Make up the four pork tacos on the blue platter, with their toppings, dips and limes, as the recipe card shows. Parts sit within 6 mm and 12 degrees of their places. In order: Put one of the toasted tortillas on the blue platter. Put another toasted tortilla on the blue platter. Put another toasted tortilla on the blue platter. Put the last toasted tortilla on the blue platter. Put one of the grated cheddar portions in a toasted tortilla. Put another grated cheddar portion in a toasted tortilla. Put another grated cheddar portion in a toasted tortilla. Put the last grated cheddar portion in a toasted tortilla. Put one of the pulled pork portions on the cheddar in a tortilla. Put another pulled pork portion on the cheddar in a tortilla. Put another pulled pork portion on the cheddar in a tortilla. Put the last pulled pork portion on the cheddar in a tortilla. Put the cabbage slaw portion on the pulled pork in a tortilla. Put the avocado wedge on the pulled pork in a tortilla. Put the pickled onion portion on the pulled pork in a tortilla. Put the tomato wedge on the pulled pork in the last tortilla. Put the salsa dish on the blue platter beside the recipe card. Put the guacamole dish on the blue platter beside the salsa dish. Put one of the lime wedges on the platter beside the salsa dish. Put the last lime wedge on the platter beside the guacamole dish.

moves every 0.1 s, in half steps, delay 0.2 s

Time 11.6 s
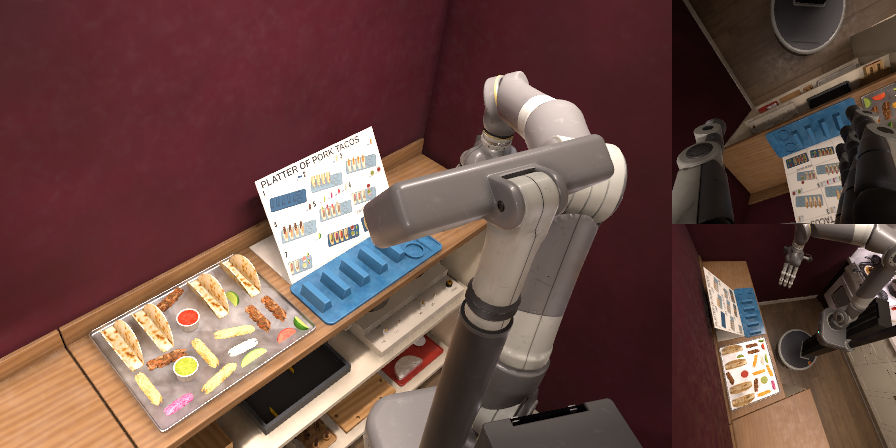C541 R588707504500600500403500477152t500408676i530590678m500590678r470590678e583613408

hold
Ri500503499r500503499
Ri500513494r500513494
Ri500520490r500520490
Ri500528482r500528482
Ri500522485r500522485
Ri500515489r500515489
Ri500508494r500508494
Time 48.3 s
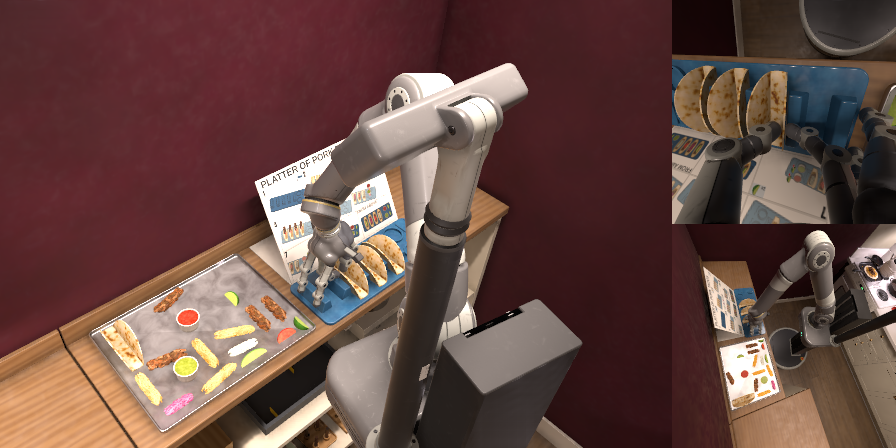C541 R517779524519597518429526435005t500483676i530604672m500512678r470604671e543628479

Ri500512491r500512491
R500498500i500508494r500508494
R497486497i500504496
R494472495
R486468491499500502500i500502498r500502498
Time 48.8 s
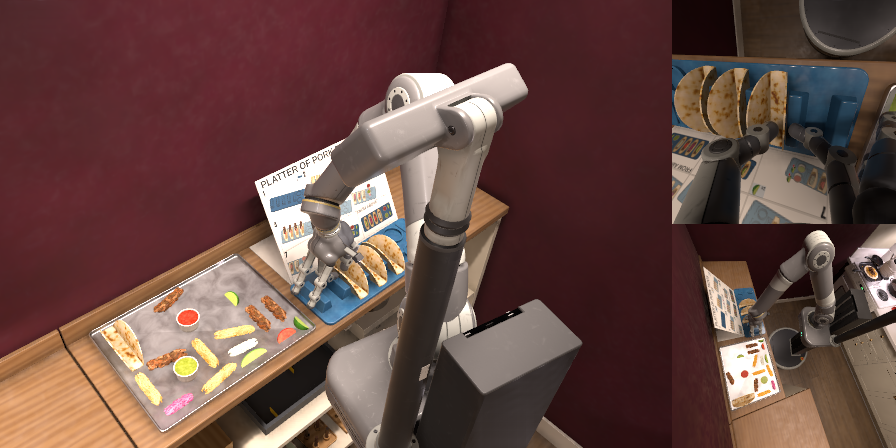C541 R517779524519597518429526435013t500481676i530623659m500517678r470623659e543628478

R475474487496500502500i500505496
R447482479493500505500i500505496
R421490471491500508500i500504496
R398496463491500511500i500501499
R388498457490500512500i500501499
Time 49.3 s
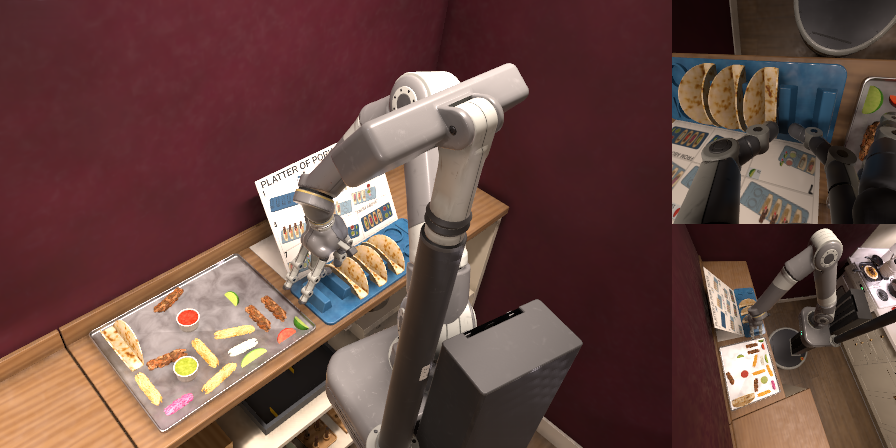C541 R512773522518597516428524435013t500481676i530623659m500517678r470623659e544625474

R381498456487500513500i500503497
R381500456487500513500i500503497
R381500456489500514500
R382500454487500515500
R384500456487498515500e469536531
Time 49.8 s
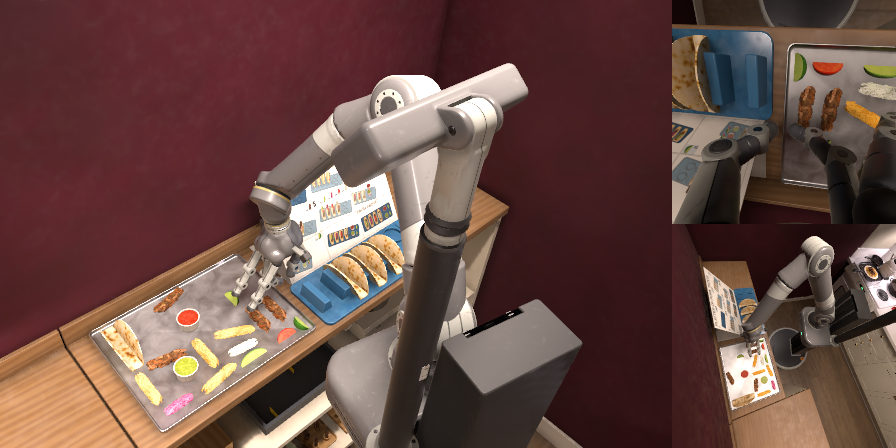C541 R479772509507600506427509433013t500481676i530623659m500517678r470623659e536630479

R384500456489498514500e465538530
R382500457489500514500
R381500456489500514500
R382500454487500515500
R384500456487500515500
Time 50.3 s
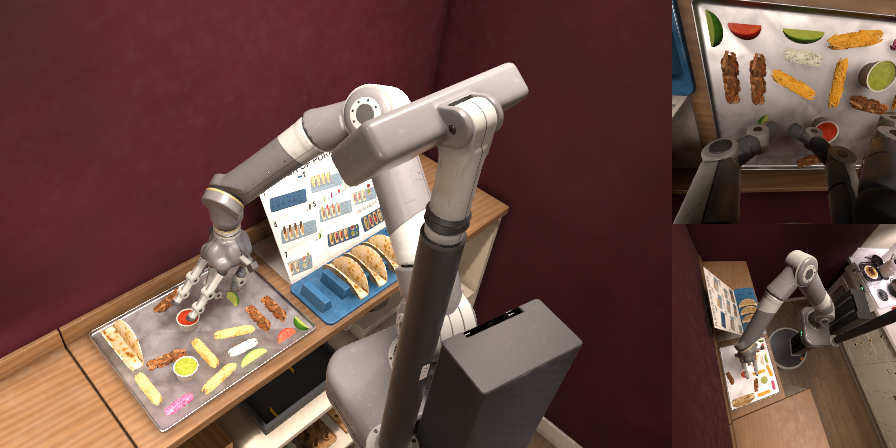C541 R449771498496600496427494432013t500481676i530622659m500517678r470623659e524640486

R384500458489500514500
R382500457489498514500
R391500459490500515500
R404500465491500514500
R430500475494500511500
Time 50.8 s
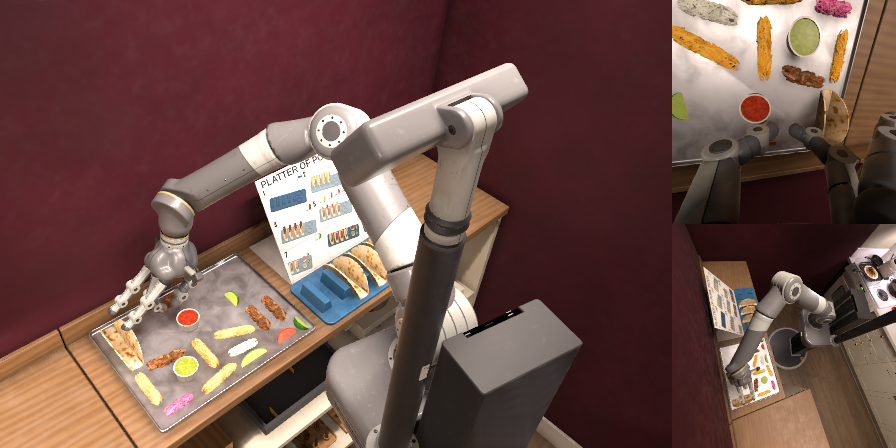C541 R413771484484597483429476434013t500481676i530622659m500517678r470623659e509653489

R454500483496500507500
R478500492
hold
R502500501499500502500
hold
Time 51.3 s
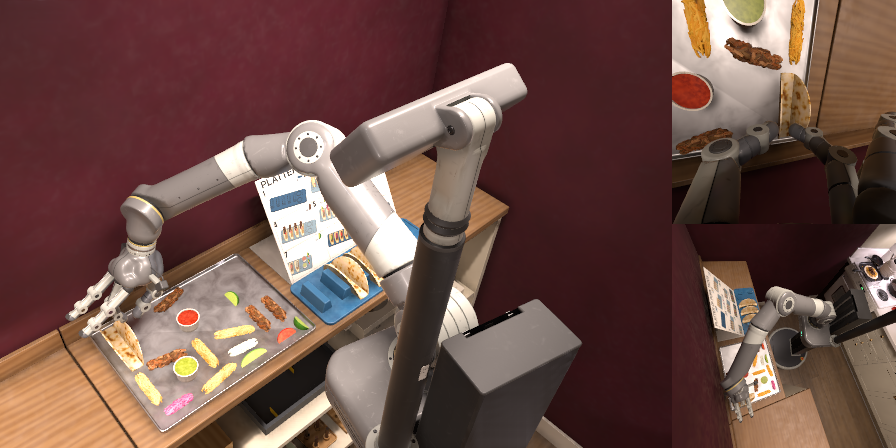C541 R396772477477595478431468435013t500481676i530622659m500517678r470623659e500661488

hold
hold
R499508502t500495500m500506500
R499516502502498501500
R497522500
